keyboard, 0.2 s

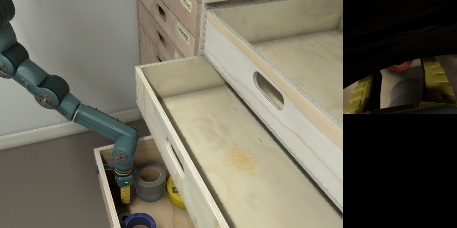R -169 1023 790, -11 99 4, -34 -8 94, 69. Base. Camera 1066, 1 63 77, 100 -1 0

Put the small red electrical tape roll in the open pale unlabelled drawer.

> a1 f11
